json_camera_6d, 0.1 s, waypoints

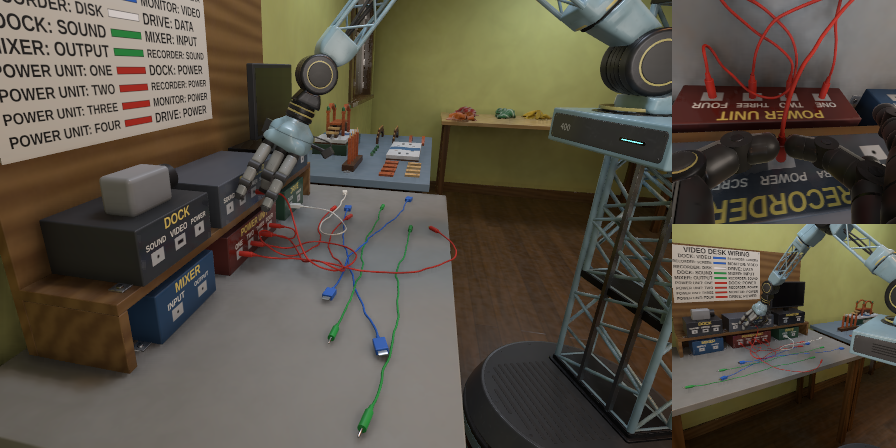R -155 -73 951, -41 89 22, -13 18 -98, 4, tips 0 -16 158, 30 95 177, 0 11 161, -30 95 176. Camera 421, 2 -93 -35
{"arm": {"position": [-0.155, -0.073, 0.951], "rotation": [0.904, 0.425, -0.046, -0.133, 0.177, -0.975], "gripper": 0.004, "thumb": [0.000, -0.016, 0.158], "index": [0.030, 0.095, 0.177], "middle": [0.000, 0.011, 0.161], "ring": [-0.030, 0.095, 0.176]}}

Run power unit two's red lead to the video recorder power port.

{"arm": {"position": [-0.156, -0.073, 0.951], "rotation": [0.903, 0.427, -0.054, -0.141, 0.176, -0.974], "gripper": 0.000, "thumb": [0.000, -0.015, 0.157], "index": [0.030, 0.094, 0.177], "middle": [0.000, 0.008, 0.160], "ring": [-0.030, 0.094, 0.177]}}
